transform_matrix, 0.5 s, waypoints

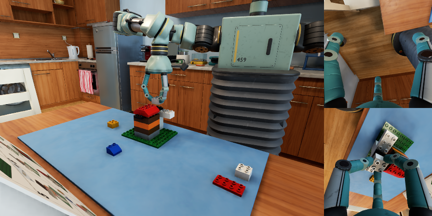R 356 -323 885, 5 -1 -100, 97 -23 5, 27, tips 0 -19 144, 20 10 146, -20 10 146. L 496 301 1010, 0 0 -100, 0 -100 0, 142, tips 0 82 147, 71 -41 147, -71 -41 147. Base. Camera 945 -98 1050, -90 -32 -31, -34 94 0
right matrix: 0.230 0.972 0.049 0.356 0.973 -0.230 -0.012 -0.323 -0.001 0.050 -0.999 0.885; gripper: 0.027; thumb: 0.000 -0.019 0.144; index: 0.020 0.010 0.146; middle: -0.020 0.010 0.146
left matrix: 1.000 0.000 -0.002 0.496 0.000 -1.000 0.000 0.301 -0.002 0.000 -1.000 1.010; gripper: 0.142; thumb: 0.000 0.082 0.147; index: 0.071 -0.041 0.147; middle: -0.071 -0.041 0.147
base: 0.000 0.000 0.000

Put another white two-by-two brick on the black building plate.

right matrix: 0.246 0.968 0.051 0.357 0.969 -0.245 -0.021 -0.324 -0.008 0.054 -0.998 0.872; gripper: 0.012; thumb: 0.000 -0.001 0.134; index: -0.014 -0.003 0.124; middle: 0.013 -0.003 0.124
left matrix: 1.000 0.000 -0.003 0.496 0.000 -1.000 0.000 0.301 -0.003 0.000 -1.000 1.010
